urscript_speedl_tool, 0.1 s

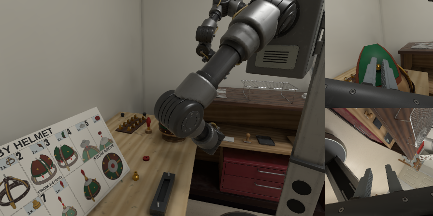R 371 183 1128, 69 71 8, 56 -61 56, 29. L 81 296 874, -29 -13 95, 89 34 32, 12. Base. Camera 524, 0 33 94, 100 -1 0

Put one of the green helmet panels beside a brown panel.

speedl(in_tool([0.000, 0.000, 0.000, 0.00, 0.00, 0.00]), a=5) # right
rq_move(189) # right
speedl(in_tool([-0.036, 0.047, -0.029, -0.01, 0.20, 0.11]), a=5) # left
rq_move(255) # left
set_base([0.000, 0.000, 0.00])
